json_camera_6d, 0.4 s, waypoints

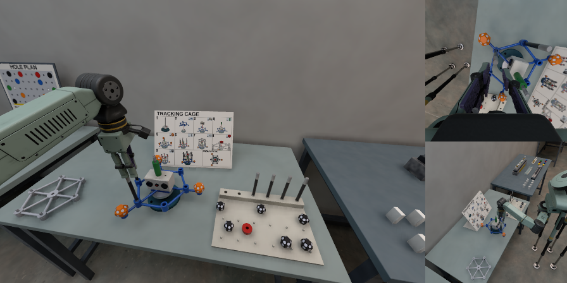R -259 85 495, -1 84 55, -10 -54 83, 26. Base. Camera 580, 0 -83 -55
{"arm": {"position": [-0.259, 0.085, 0.495], "rotation": [-0.995, 0.052, -0.089, -0.103, -0.544, 0.833], "gripper": 0.026}, "base": [0.000, 0.000, 0.000]}

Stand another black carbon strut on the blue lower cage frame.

{"arm": {"position": [-0.115, 0.081, 0.518], "rotation": [-0.997, 0.040, -0.065, -0.076, -0.545, 0.835], "gripper": 0.026}, "base": [0.000, 0.000, 0.000]}
